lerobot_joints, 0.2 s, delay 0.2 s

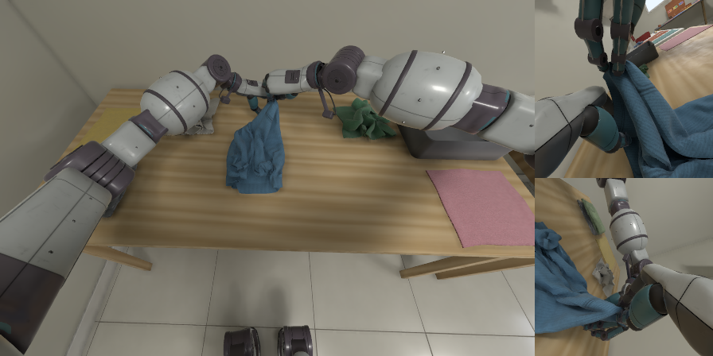R joints 95 51 -77 107 72 -26 -38, 796 -75 969, 64 16 -75, 6 96 25, 0, tips 22 46 154, 32 63 155, 5 60 154. L joints 85 20 -59 66 94 -57 -52, 862 -54 840, 5 -24 -97, -21 95 -24, 0, tips 21 -45 154, 30 -64 155, 6 -62 154. Torso joints 444. Base. Head -5 57. Camera 203 -6 1386, 54 -4 -84, -8 -100 0
{"right_j1.pos": 95.1, "right_j2.pos": 51.3, "right_j3.pos": -77.5, "right_j4.pos": 106.8, "right_j5.pos": 72.1, "right_j6.pos": -26.2, "right_j7.pos": -38.4, "right_grip.pos": 0, "right_thumb_x.pos": 22.1, "right_thumb_y.pos": 46.0, "right_thumb_z.pos": 153.8, "right_index_x.pos": 31.6, "right_index_y.pos": 62.8, "right_index_z.pos": 155.0, "right_middle_x.pos": 5.2, "right_middle_y.pos": 60.2, "right_middle_z.pos": 154.3, "left_j1.pos": 85.4, "left_j2.pos": 20.4, "left_j3.pos": -59.2, "left_j4.pos": 65.5, "left_j5.pos": 93.9, "left_j6.pos": -56.9, "left_j7.pos": -52.0, "left_grip.pos": 0, "left_thumb_x.pos": 20.7, "left_thumb_y.pos": -45.3, "left_thumb_z.pos": 153.8, "left_index_x.pos": 30.0, "left_index_y.pos": -63.6, "left_index_z.pos": 155.2, "left_middle_x.pos": 6.1, "left_middle_y.pos": -62.1, "left_middle_z.pos": 153.7, "t1.pos": 444.0, "forward.pos": 0.0, "left.pos": 0.0, "turn_left.pos": 0.0, "pan.pos": -4.6, "tilt.pos": 57.3}

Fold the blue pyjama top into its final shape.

{"right_j1.pos": 95.1, "right_j2.pos": 51.3, "right_j3.pos": -77.5, "right_j4.pos": 106.8, "right_j5.pos": 72.1, "right_j6.pos": -26.2, "right_j7.pos": -38.4, "right_grip.pos": 0, "right_thumb_x.pos": 24.6, "right_thumb_y.pos": 76.2, "right_thumb_z.pos": 141.8, "right_index_x.pos": 28.3, "right_index_y.pos": 42.7, "right_index_z.pos": 146.0, "right_middle_x.pos": 6.5, "right_middle_y.pos": 51.1, "right_middle_z.pos": 149.9, "left_j1.pos": 85.3, "left_j2.pos": 20.4, "left_j3.pos": -59.2, "left_j4.pos": 65.8, "left_j5.pos": 93.8, "left_j6.pos": -56.8, "left_j7.pos": -51.8, "left_grip.pos": 0, "left_thumb_x.pos": 24.9, "left_thumb_y.pos": -77.3, "left_thumb_z.pos": 140.8, "left_index_x.pos": 28.0, "left_index_y.pos": -41.6, "left_index_z.pos": 146.2, "left_middle_x.pos": 6.1, "left_middle_y.pos": -53.1, "left_middle_z.pos": 149.7, "t1.pos": 444.0, "forward.pos": 0.1, "left.pos": 0.0, "turn_left.pos": 0.0, "pan.pos": -4.4, "tilt.pos": 57.3}
